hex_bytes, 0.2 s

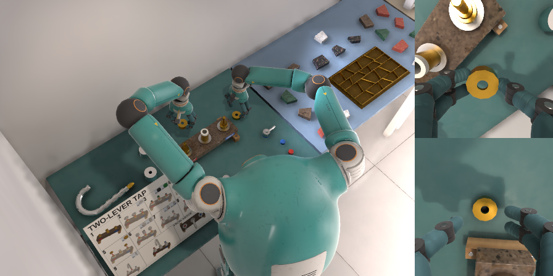R 140 1486 1070, 1 100 0, 72 0 -70, 53, tips 0 -35 145, 12 34 146, -12 35 147. L -91 1406 942, 0 100 1, -98 -1 19, 32, tips 0 25 145, 12 -24 146, -12 -25 146. Base. Camera 1545, 1 85 53, 100 -1 0

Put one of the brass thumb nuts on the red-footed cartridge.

8008008008008008009468008008008008008008008008009B078173A7FC8095A3DD5800800800800800800800800800800800800
